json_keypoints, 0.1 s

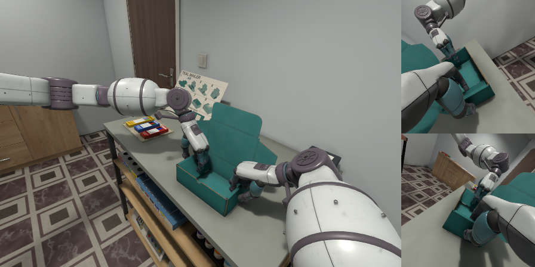R 749 -158 51, 0 23 -97, -6 97 23, 0, tips 21 48 152, 24 73 154, 9 57 79. L 732 54 56, 0 8 -100, -10 99 8, 24, tips 21 -28 153, 22 -90 155, 9 -55 93. Base. Camera 347 -378 509, 61 63 -48, 74 -67 5
{"right": {"points": [749.2, -185.1, 167.4, 749.4, -167.2, 48.3, 748.3, -147.8, 52.9], "thumb": [21.2, 48.2, 151.8], "index": [24.5, 72.8, 154.4], "middle": [9.1, 56.5, 79.3]}, "left": {"points": [732.3, 43.8, 175.2, 729.6, 75.5, 57.4, 733.9, 31.7, 53.8], "thumb": [21.5, -27.8, 153.0], "index": [21.8, -90.2, 154.9], "middle": [8.8, -54.6, 92.8]}, "base": [0.0, 0.0, 0.000]}

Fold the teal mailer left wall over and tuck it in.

{"right": {"points": [749.5, -185.1, 157.5, 748.5, -167.7, 38.3, 747.3, -148.3, 42.8], "thumb": [23.2, 58.3, 148.8], "index": [26.1, 61.9, 151.0], "middle": [9.2, 55.6, 79.0]}, "left": {"points": [733.4, 43.4, 174.0, 730.8, 74.9, 56.4, 734.9, 33.0, 52.6], "thumb": [21.5, -29.3, 153.0], "index": [21.8, -87.8, 154.2], "middle": [8.8, -54.6, 92.9]}, "base": [0.1, 0.0, 0.000]}
